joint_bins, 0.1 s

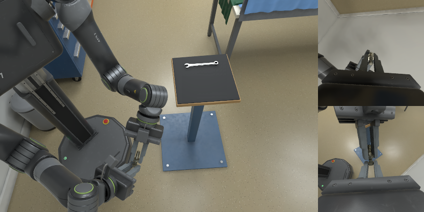R joints 34 -9 80 40 -102 100, 548 31 157, -6 70 -72, 97 20 11, 16. L joints 23 0 101 -136 98 145, 540 58 177, 22 -69 -69, 86 47 -20, 16. Torso joints 819. Camera 751 -19 824, -38 35 -86, 74 67 -5

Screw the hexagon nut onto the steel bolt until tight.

128 128 128 128 128 128 1 128 128 129 128 129 85 0 128
